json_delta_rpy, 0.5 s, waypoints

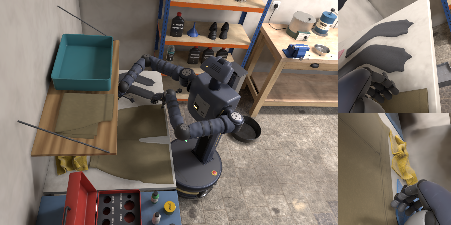R 615 -359 840, 37 -22 -90, 81 56 19, 50, tips 15 14 124, 21 79 125, 4 80 125, -12 80 122, -28 82 109. L 251 -254 849, 0 0 -100, -1 100 0, 50, tips 15 -15 124, 21 -79 125, 4 -80 126, -12 -80 122, -28 -82 109. Base. Camera 1112 750 2204, -47 -49 -73, -80 58 13

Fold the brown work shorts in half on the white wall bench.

{"right": {"position": {"x": 22.2, "y": -8.1, "z": -20.0}, "rotation": {"roll": 3.2, "pitch": 15.5, "yaw": -0.5}, "grip": 0.53, "thumb": {"thumb_x": -0.3, "thumb_y": -0.3, "thumb_z": -0.1}, "index": {"index_x": 0.0, "index_y": 0.1, "index_z": 0.0}, "ring": {"ring_x": 0.0, "ring_y": -0.2, "ring_z": 0.0}, "little": {"little_x": 0.2, "little_y": 0.3, "little_z": -0.1}}, "left": {"position": {"x": -4.5, "y": -6.1, "z": -28.9}, "rotation": {"roll": 0.4, "pitch": -0.4, "yaw": -0.5}, "thumb": {"thumb_x": -0.2, "thumb_y": 0.4, "thumb_z": -0.1}, "index": {"index_x": -0.1, "index_y": 0.4, "index_z": 0.0}, "middle": {"middle_x": 0.0, "middle_y": -0.1, "middle_z": -0.7}, "ring": {"ring_x": 0.0, "ring_y": 0.2, "ring_z": 0.0}, "little": {"little_x": 0.2, "little_y": -0.3, "little_z": -0.1}}}
